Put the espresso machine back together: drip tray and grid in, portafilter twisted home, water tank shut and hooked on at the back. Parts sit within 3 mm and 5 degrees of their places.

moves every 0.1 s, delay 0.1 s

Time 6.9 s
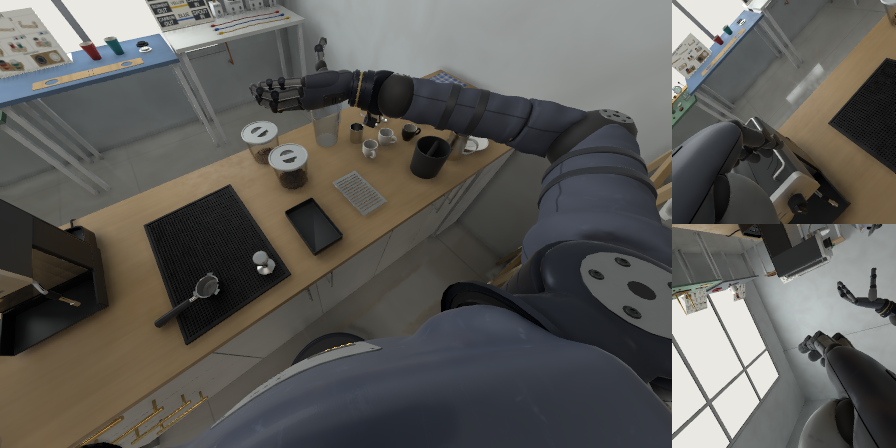C558 R480556377436470571423525441096t515464606i521630607m504631608r487631604l469624585e599558324 L360563270500600500537500407096t515512623i521394624m504394625r487393622l472396602e371565185 E479558

R562570571466536491500
R551557563474532487500e494510503
R543551551478527485500e487514508
R538554534476520484500e486513508
R534552519474514485500e486510508
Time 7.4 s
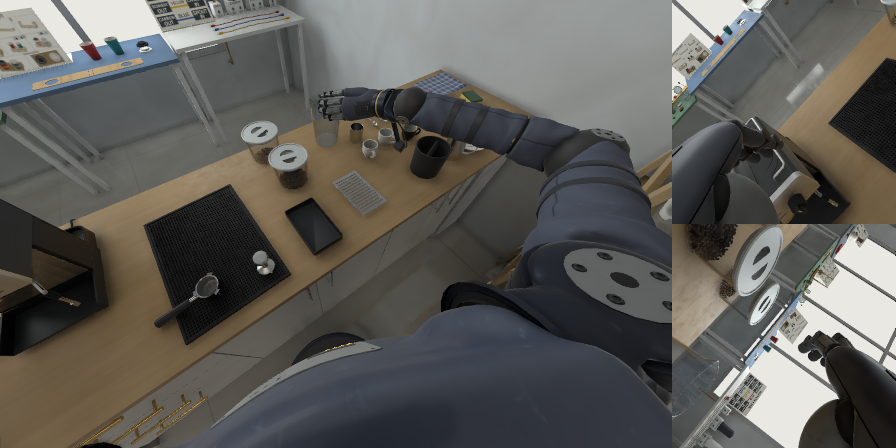C559 R512593412491528596404521484096t515464606i521630607m504631608r487631604l469624585e602564321 L360563270500600500537500407096t515512623i521394624m504394625r487393622l472396602e371565185 E479558

R528550504473509486500e485511508
R522546493472504489500e485511508
R515540485472500492500e487509506
R509534479473497494500e487510505
R504528475475495497500
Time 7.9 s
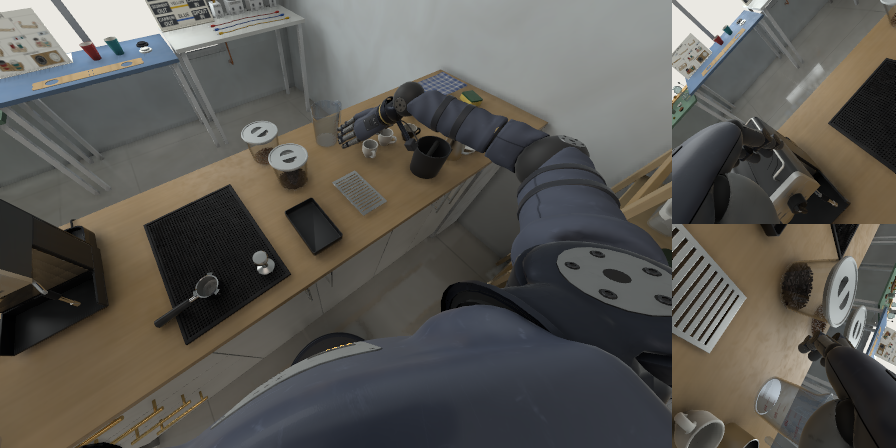C558 R525620409509572569408533478096t515464606i521630607m504631608r487631604l469624585e594570325 L360563270500600500537500407096t515512623i521394624m504394625r487393622l472396602e371565185 E479558

R501522474476493500500
R499516474478492502500
R497511475481491504500
R496507477484492505500
R496503480486492505500
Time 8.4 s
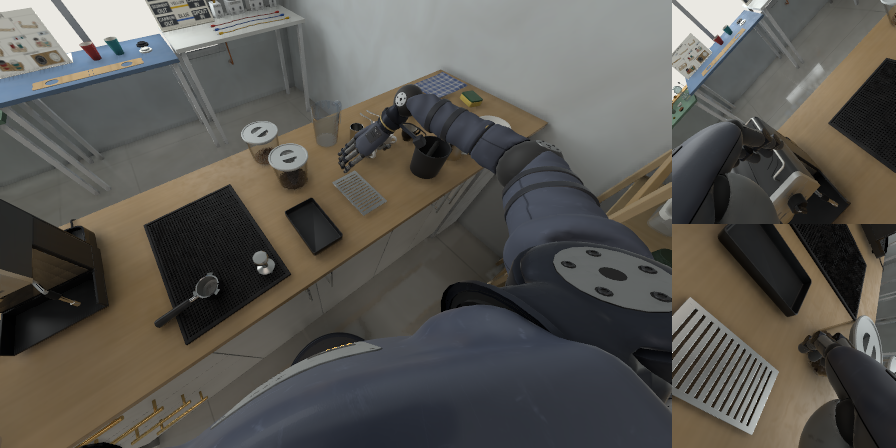C558 R525631394499593536413517453096t515464606i521630607m504631608r487631604l469624585e589574327 L360563270500600500537500407096t515512623i521394624m504394625r487393622l472396602e371565185 E479558

R496501483489493505500
R497500487491495504500
R498500490493496503500
R498500493495497503500
R499500497
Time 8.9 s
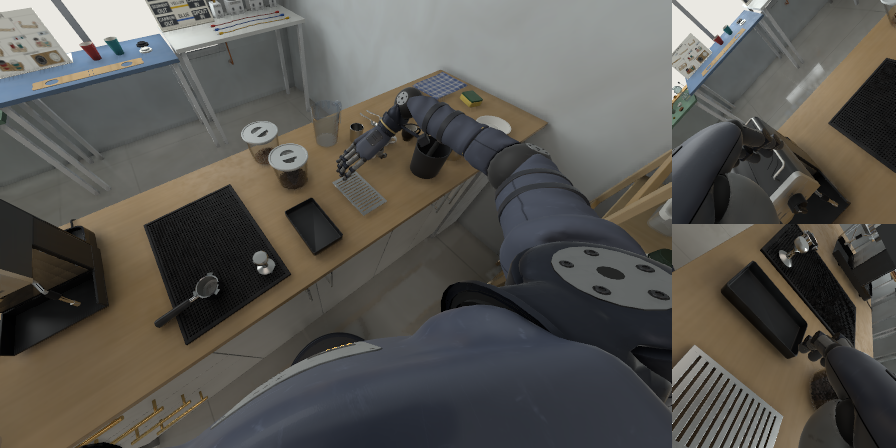C558 R523631386488598518418501442096t515464606i521630607m504631608r487631604l469624585e586576328 L360563270500600500537500407096t515512623i521394624m504394625r487393622l472396602e371565185 E479558

hold
R500500500500500500500
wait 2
R500509500t500504505i500494505m500493505r500493505l502495506
R500519500t500512510i500488510m500487510r500487510
R500526499l502495505
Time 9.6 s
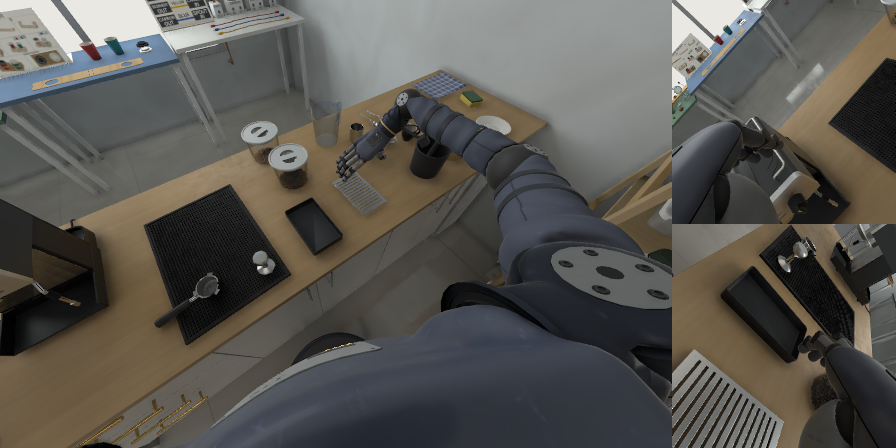C558 R522633385487598516419499442096t515465607i521628608m504629610r487630606l470622587e585577328 L360563270500600500537500407096t515512623i521394624m504394625r487393622l472396602e371565185 E479558

R500528499t500508506i500496504m500495504r500496504l501495504
R500528500t500502502i500499500r500498502
R500528499t500505502i500494503m500497501
R500527499t500498498i500498502m500499501r500498501
R500525499t500500499i500499501m500499501
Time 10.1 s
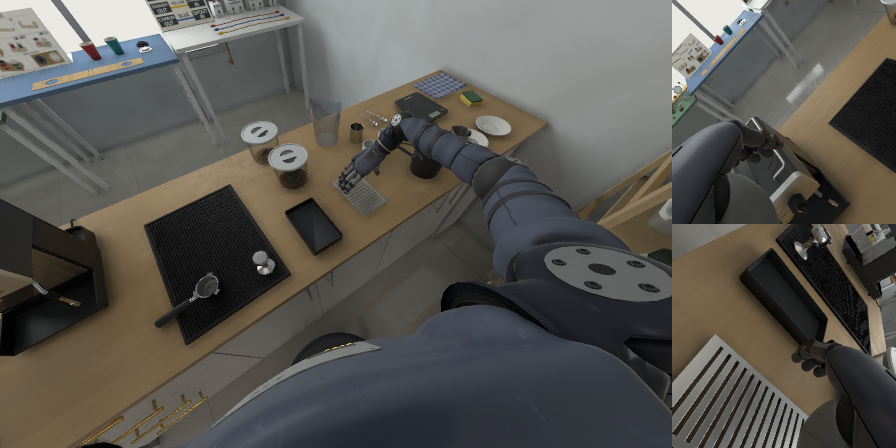C558 R522648385487598516419499442096t515477617i521618616m504618618r487619615l473612597e581584327 L360563270500600500537500407096t515512623i521394624m504394625r487393622l472396602e371565185 E479558

R499518500t500506502i500497501m500497501
R500513500t500500501i500500499m501500500
R500510500i500501500m500501500
R500508500
R500505500i500501500
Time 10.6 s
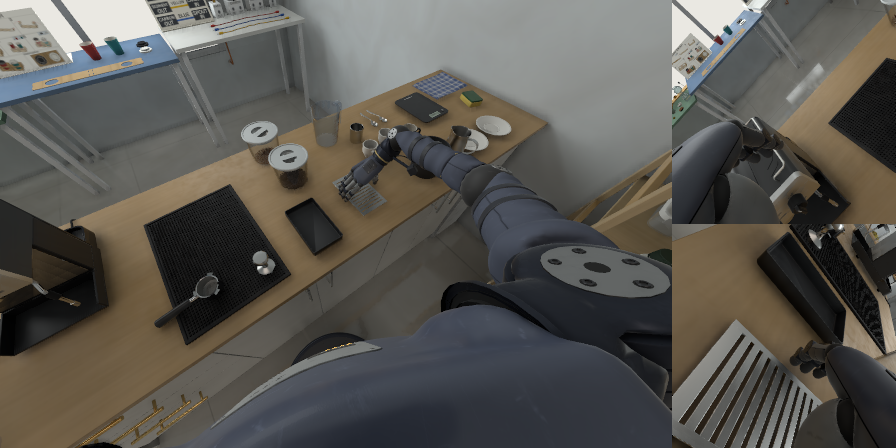C558 R522658384487598516419499442096t515478618i521616618m504617619r487618615l473612597e577588326 L360563270500600500537500407096t515512623i521394624m504394625r487393622l472396602e371565185 E479558

hold
hold
hold
Rt500509504i500491505m500491505r500492505l499493505
Rt500507504i500495503m500499500r500494504l499497502
Rt500507502i500497501m500498500r500494504l499498501
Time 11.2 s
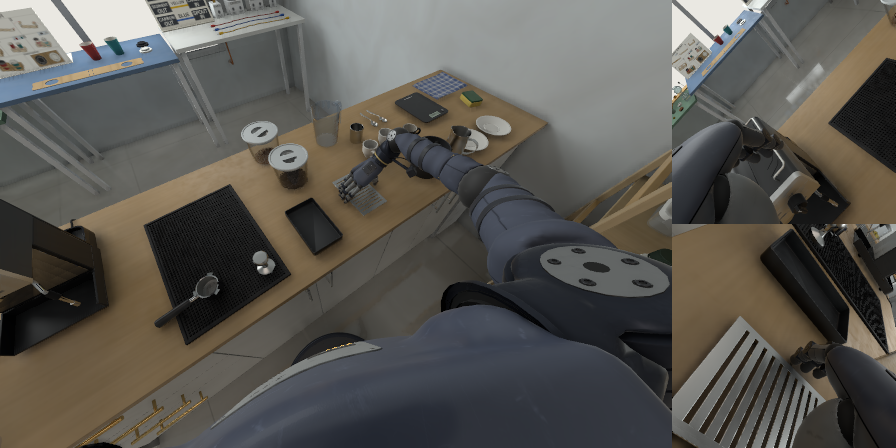C558 R522659385487598517419499442096t515478618i521615619m504616620r487616616l473610598e576588326 L360563270500600500537500407096t515512623i521394624m504394625r487393622l472396602e371565185 E479558

Rt500512503i500494502m500496501r500495503l499500500
Rt500515504i500492503m500494503l499499501
hold
hold
Ri500494502m500498500r500499500
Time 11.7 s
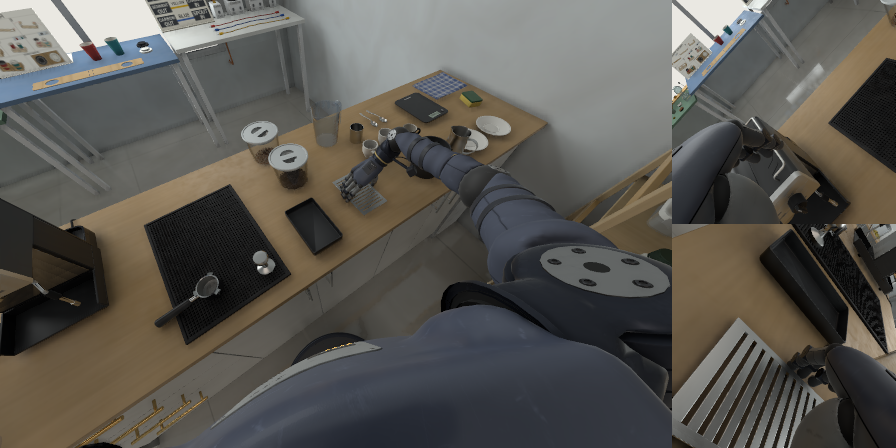C558 R522659385488598517419500442096t514488622i521609622m504610623r488608621l472604603e577588326 L360563270500600500537500407096t515512623i521394624m504394625r487393622l472396602e371565185 E479558

R502502495499499500500t502510502
R508502486498497499500i500493503m500497501r500498500
R514501476496496498500t502510502
R519501468495496497500i500492503m500496501l500499500
R521501465495496496500t502510503i500491503m500495502e529494488
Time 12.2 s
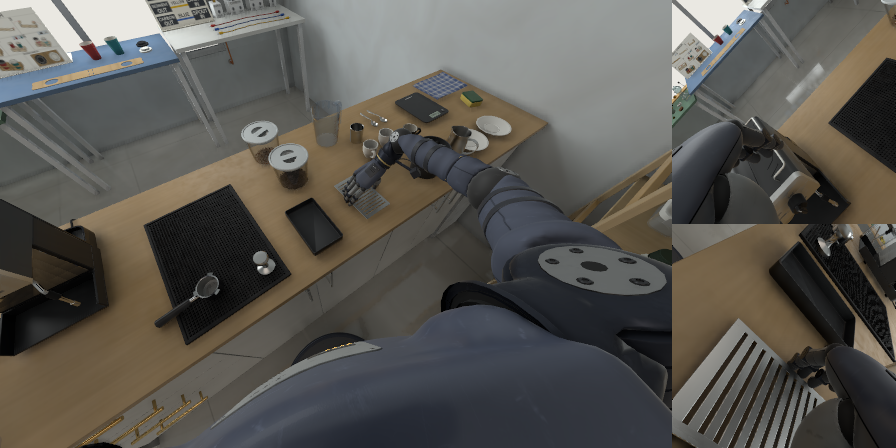C558 R526658379489598514421500439096t514489622i521610622m504610623r487606621l472604602e582588324 L360563270500600500537500407096t515512623i521394624m504394625r487393622l472396602e371565185 E479558

R521501465495495496500
R519502467495495496500
R517502470495496496500t500512503r500498500l500500501
R516502473495496496500
R514502475496497496500t499514503i500491503m501493502r500497501l501498501
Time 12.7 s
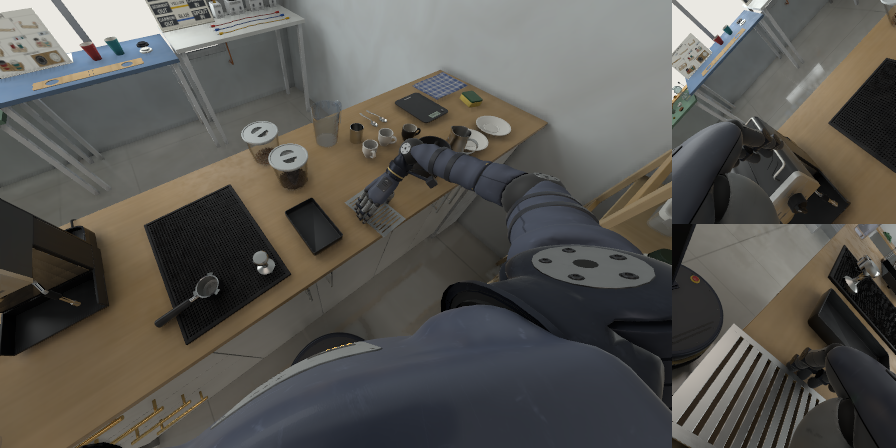C558 R536658362495600506426500433096t515488623i520608623m503609624r487606621l471603602e596585317 L360563270500600500537500407096t515512623i521394624m504394625r487393622l472396602e371565185 E479558

R512503478496497497500t500513504i500491504r500496501l501496502
R511503482497497497500t500509503i501493503m501495502r500497501
R509503488t500508502i501495502m501496501
R505504494t501510503i500495502
Rt501510503
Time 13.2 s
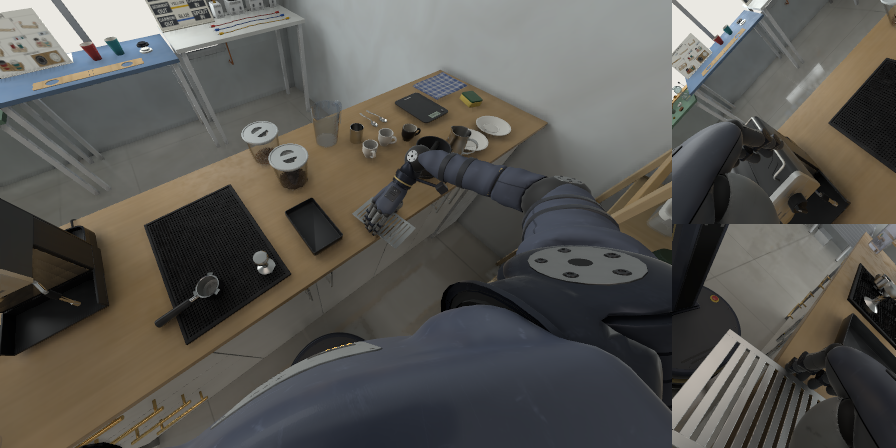C558 R541658352499600501429500430096t513486622i521606624m503607625r487604621l472600605e602583314 L360563270500600500537500407096t515512623i521394624m504394625r487393622l472396602e371565185 E479558

Rt502508503i500496501
Rt502507502i500497501
R502504498t502506502i500498501m501498501
R503504497
R504503496
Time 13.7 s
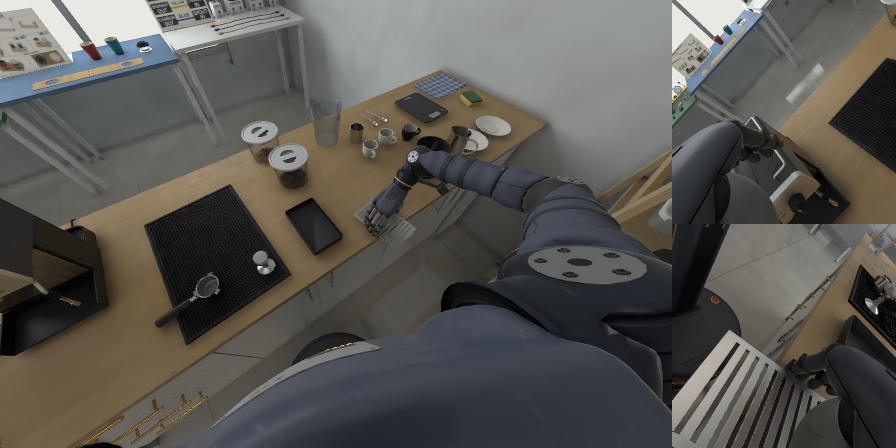C558 R542658351499600501429499430096t513485622i520606624m503607625r487604621l472599605e602583314 L360563270500600500537500407096t515512623i521394624m504394625r487393622l472396602e371565185 E479558

R504503495t501508503i500497501
Rm501497500
hold
hold
R502503499499499499500
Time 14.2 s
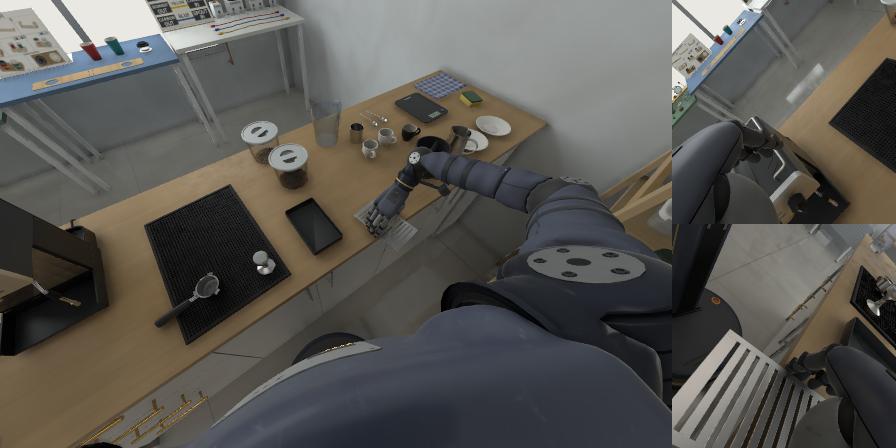C558 R542658350499600501429499430096t514486622i520607624m504607625r487604621l472599605e603583313 L360563270500600500537500407096t515512623i521394624m504394625r487393622l472396602e371565185 E479558

Rt500509503
Rt500510503r501498501
R500500500500500500500
hold
hold
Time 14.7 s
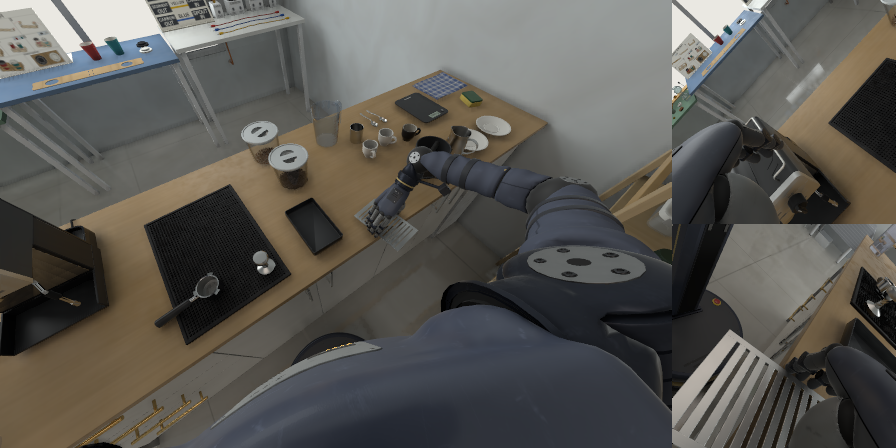C558 R543658350499600500429499430096t514487622i520607624m504607624r487605622l472599605e603583313 L360563270500600500537500407096t515512623i521394624m504394625r487393622l472396602e371565185 E479558

hold
R500500500
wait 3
Rt500506502i501497501m500498501r500499500
Rt500502500i500499500m500499500r500499500
Rt500499499i500501499m500501499r500501500l500501499
Rt500498499i500503498m500503498r500503500l500503498
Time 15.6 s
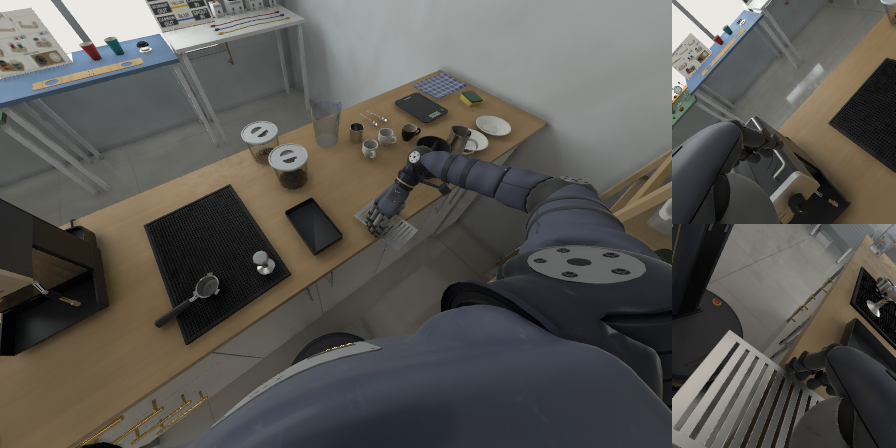C558 R543657350499600500429499429096t514487622i521606624m504607625r488604622l472599605e603583313 L360563270500600500537500407096t515512623i521394624m504394625r487393622l472396602e371565185 E479558

Rt500497499i500504498m500504498r500504499l500504498
Rt500495498i500505497m500505497r500506497l500505497
Rt500489494i500509494m500509494r500511493l500510493
Rt501492495i500507496m500507496r500508495l500510493
Ri500505497r500507496l500508494
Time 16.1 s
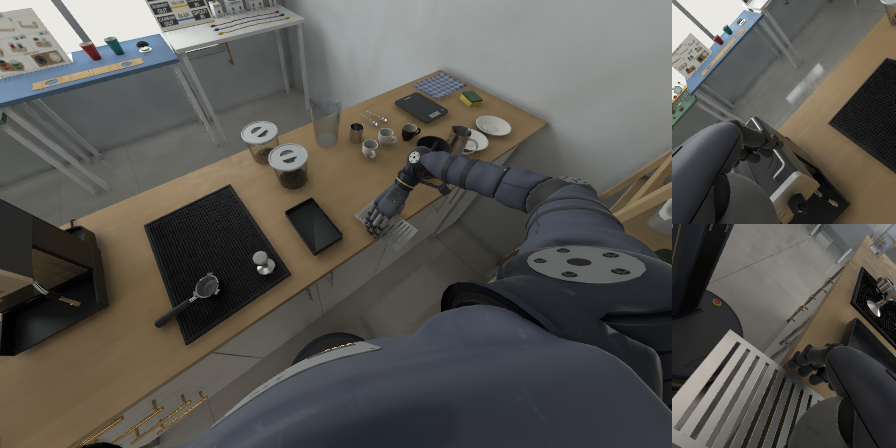C558 R543658350499600500429499429096t514480619i521613620m504614620r488612619l472606600e603583313 L360563270500600500537500407096t515512623i521394624m504394625r487393622l472396602e371565185 E479558

Rt500499498l499504497
Rt500500499
hold
R501500499l500501499
R506500494498500500500
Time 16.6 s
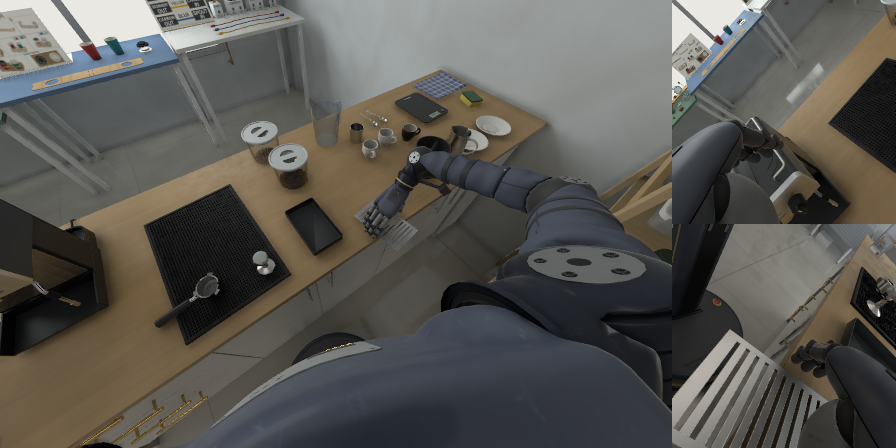C558 R542658350499600500429499429096t515476616i521618617m504618618r488619615l471615594e603583313 L360563270500600500537500407096t515512623i521394624m504394625r487393622l472396602e371565185 E479558

R512499489497500501500
R517499486496501502500
R519499485495501502500
R517499486495500502500
R513499489496500502500
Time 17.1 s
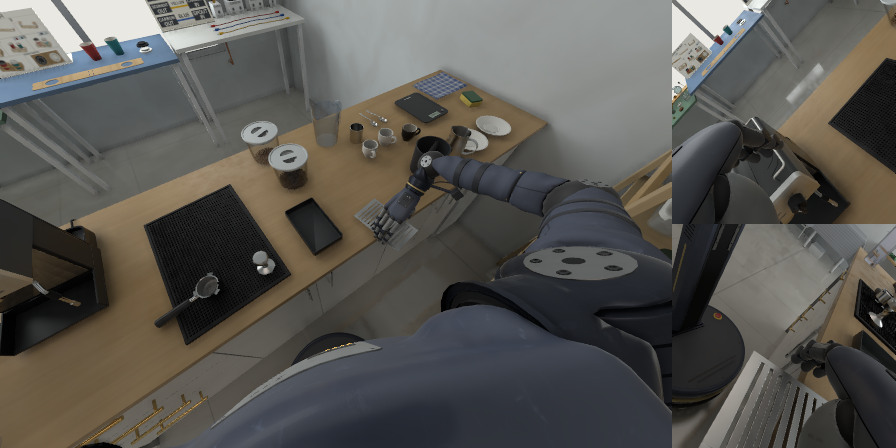C558 R550657343496600493429492430096t515476616i521618617m504618618r488619615l472616593e608581309 L360563270500600500537500407096t515512623i521394624m504394625r487393622l472396602e371565185 E479558

R507500494
hold
hold
hold
R500503499
R500507499
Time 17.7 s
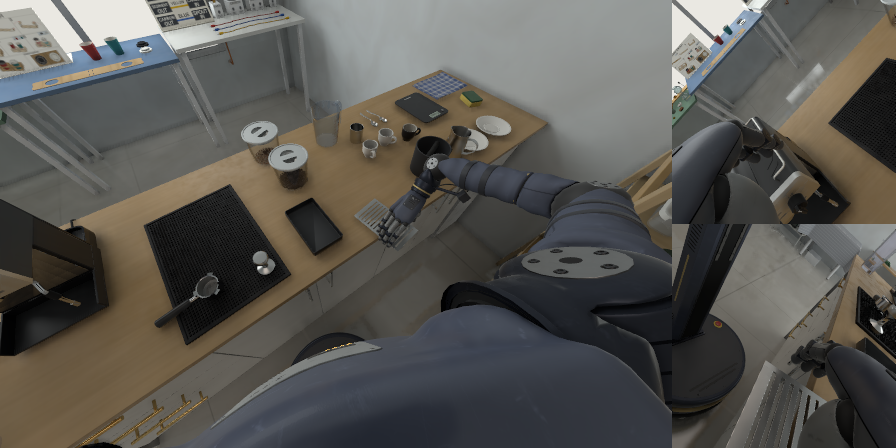C558 R553657341495599490429490431096t515476616i521618617m504618618r488619615l472616593e610579307 L360563270500600500537500407096t515512623i521394624m504394625r487393622l472396602e371565185 E479558

R500509499
R499508500
R499508500
R500508500
hold
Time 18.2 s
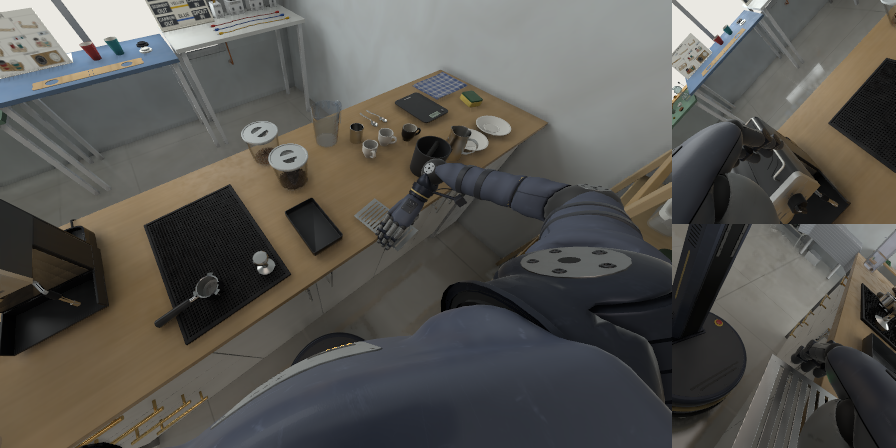C558 R552662340495599490429490431096t515476616i521618617m504618618r488619615l472616593e609582308 L360563270500600500537500407096t515512623i521394624m504394625r487393622l472396602e371565185 E479558

hold
R500500500
hold
Rt500501501i500496503m500496503r500495503l500497503
Rt500505503i500495503m500495503
Ri500495503m500495503r500495503l500496503
Ri500495503m500495503r500495503l500495504
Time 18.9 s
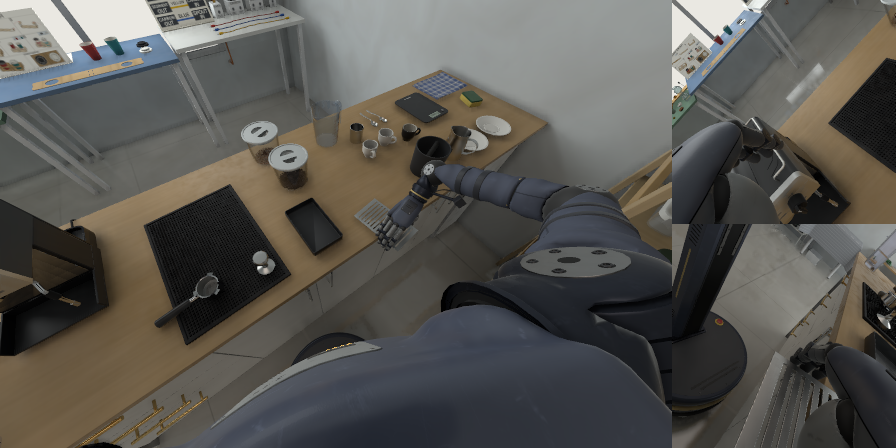C558 R552662341495599490429490431096t515477617i521615619m504615620r488615617l471614595e608582308 L360563270500600500537500407096t515512623i521394624m504394625r487393622l472396602e371565185 E479558

Ri500496503m500495503r500495503l500496503
Rt500501501i500495503m500495503r500495503l500495503
Rt500502501i500499500m500495502r500495502l501494504
Rt500503502m500495501r500495501
Rt501500500m500495501r500499500l500497502
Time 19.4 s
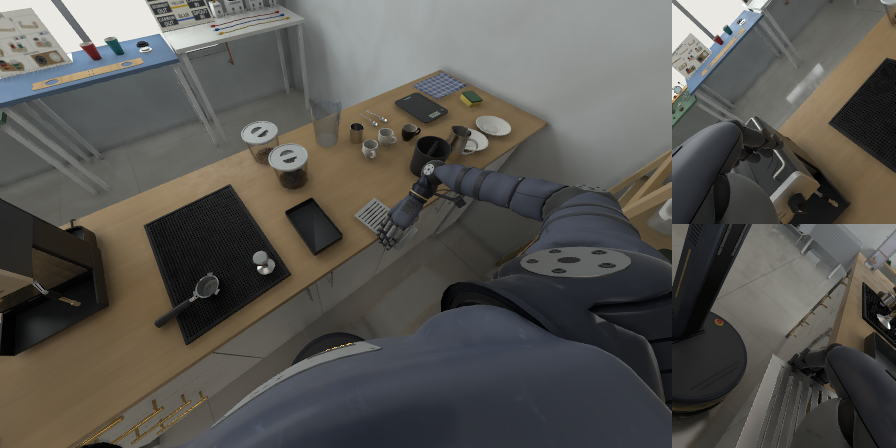C558 R552662341495599490429490431096t515481619i521610622m504608624r488609621l472607600e608582308 L360563270500600500537500407096t515512623i521394624m504394625r487393622l472396602e371565185 E479558

Rm500494500r500501500l500497502
Rm500495500
Rt500506502i500499500m500501500
Rt499513504i500496501m500500501r500499500
Rt499518505i500493503m500497501r500498501
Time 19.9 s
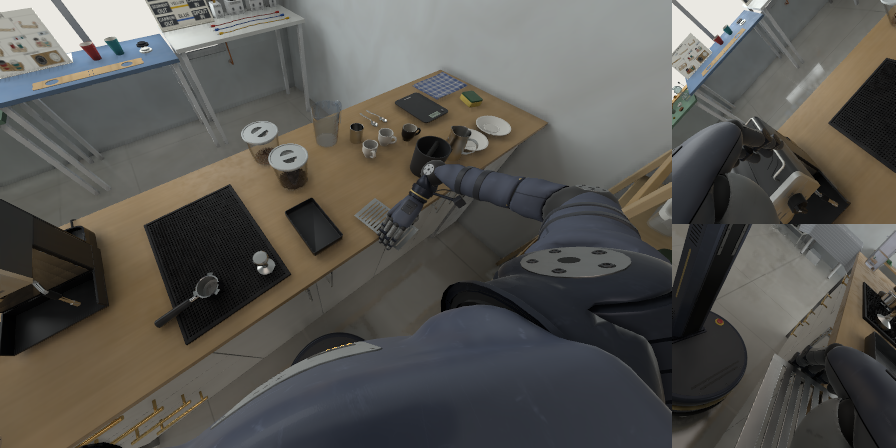C558 R552662341495599490429490431096t515483620i521610621m504604625r488608621l472602604e608582308 L360563270500600500537500407096t515512623i521394624m504394625r487393622l472396602e371565185 E479558

Rt499514504i500492503m500493501r500497501
Rt499511503m500492501r500496501
R500499499r500495501
R500494500
R500489500r500497501
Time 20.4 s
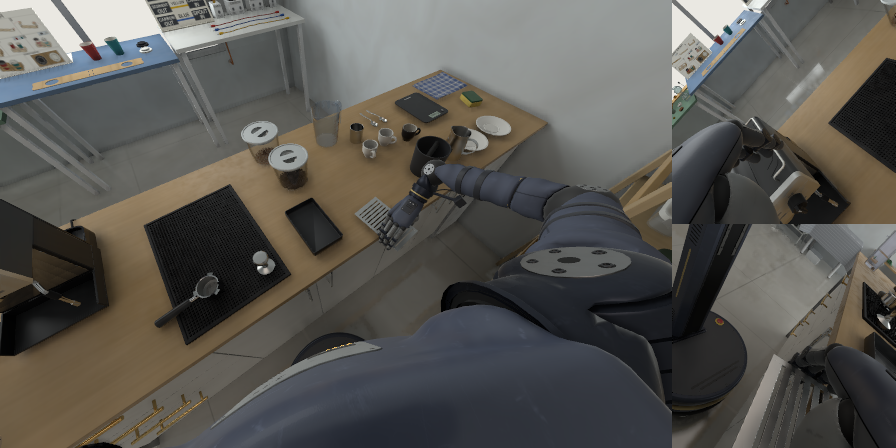C558 R552662341495599491429490431096t515486622i521610622m504604626r487608621l472602604e609582308 L360563270500600500537500407096t515512623i521394624m504394625r487393622l472396602e371565185 E479558

R500485500
R500484500
R498483504
R494482508t497511502r501497501
R491483513
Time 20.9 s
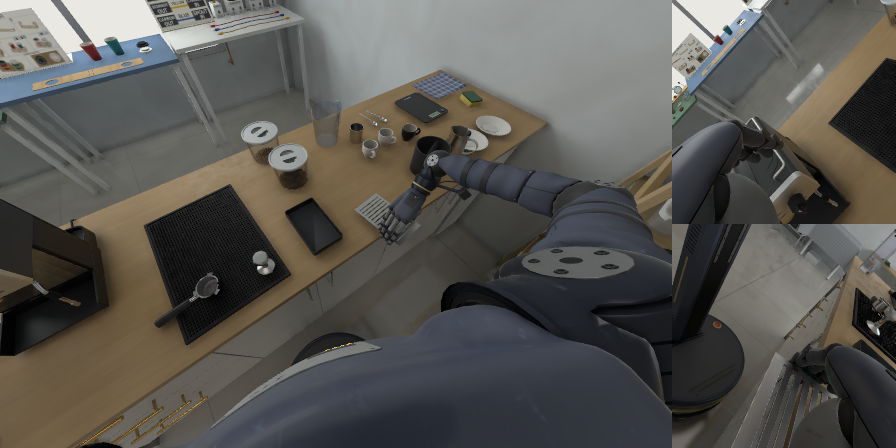C558 R552655341495599490429490431096t516486622i521610622m504604626r487608621l472602604e610579307 L360563270500600500537500407096t515512623i521394624m504394625r487393622l472396602e371565185 E479558

R489486516
R490489515
R491491511
R495495506
R499498501t496508501i500489503r500495502
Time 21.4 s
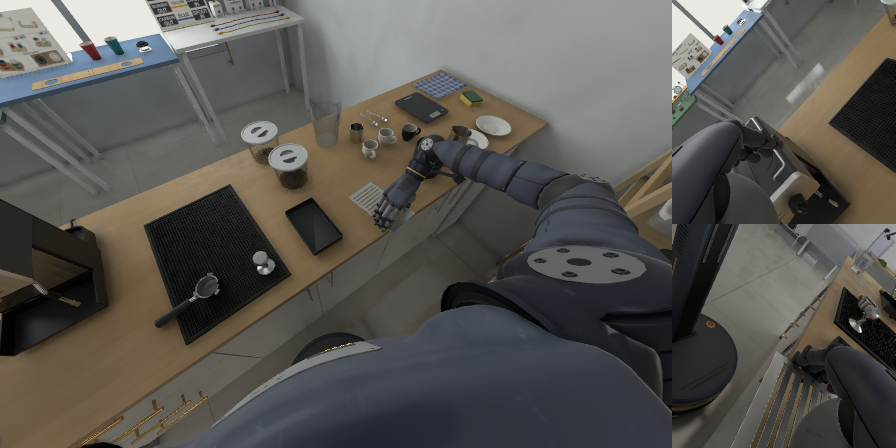C559 R547647348495599490429490431096t516488623i521611621m504605625r488609621l472602604e606580311 L360563270500600500537500407096t515512623i521394624m504394625r487393622l472396602e371565185 E479558

hold
hold
R489500498500501500500m501491501r501493502e497499504
R476499495499502499500
R466498493499502498500
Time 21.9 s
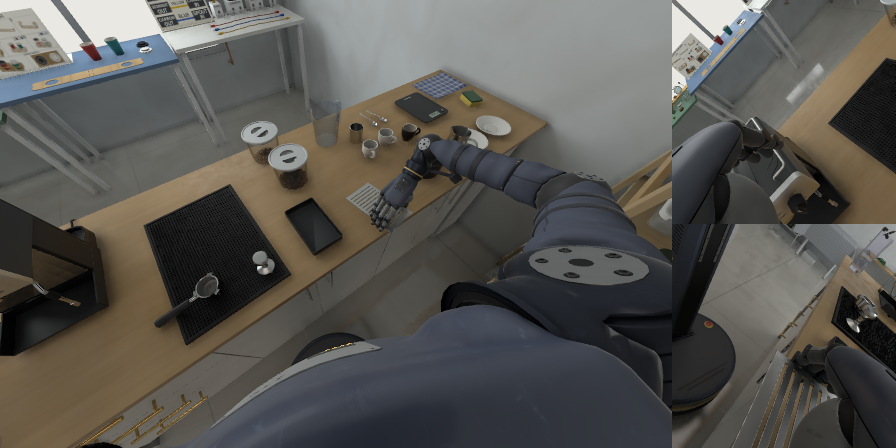C558 R543647348495599490428490431096t515488622i521611621m504605625r488609621l472602604e605579312 L360563270500600500537500407096t515512623i521394624m504394625r487393622l472396602e371565185 E479558

R461498491499502498500
R460498491500503498500
R460498491500503498500
R460498491499503498500
R460498491499503499500e479507511
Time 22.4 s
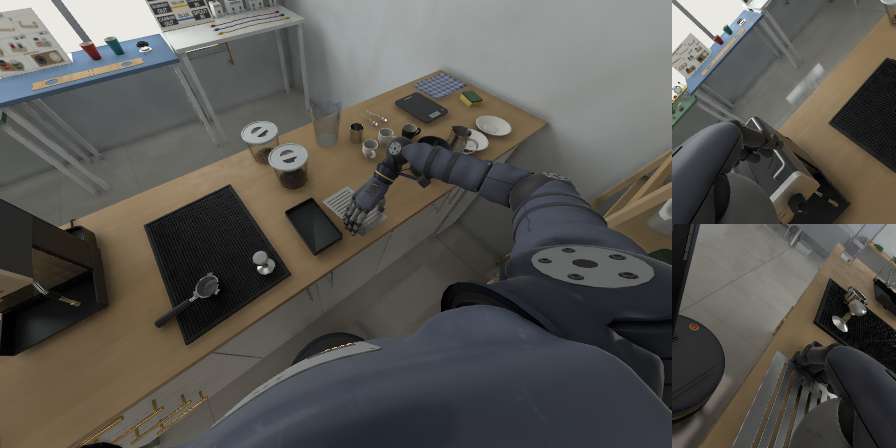C558 R522646343499599488424492435096t515488622i521611621m504605625r488609621l472602604e597584317 L360563270500600500537500407096t515512623i521394624m504394625r487393622l472396602e371565185 E479558

R460498492499503499500e477506512
R460499491499502498500e475507511
R459498491500502498500i500489504r500493502
R461498492500503498500
R466500493499503499500
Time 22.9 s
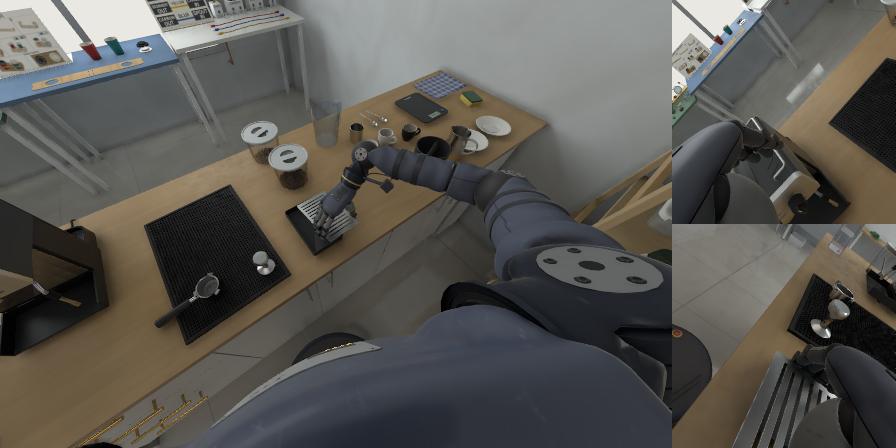C558 R500646338503599486421494439096t515488622i521611621m504605625r487609621l472602604e584588323 L360563270500600500537500407096t515512623i521394624m504394625r487393622l472396602e371565185 E479558

R473503494499502499500
R484507496
R495509499
R500506500
hold
